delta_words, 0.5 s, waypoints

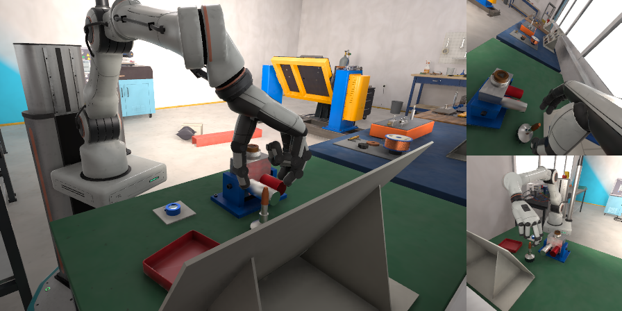R 73 236 523, 0 100 0, 94 0 33, 70, tips 21 21 177, 34 112 178, 9 112 178, -14 57 94, -31 55 85. Camera 381, 1 34 94, 100 -3 0

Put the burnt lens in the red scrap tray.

R left 9 up 44 away 73 cw 14 close 16t500508500i500491500m500490500r500500499l500500500
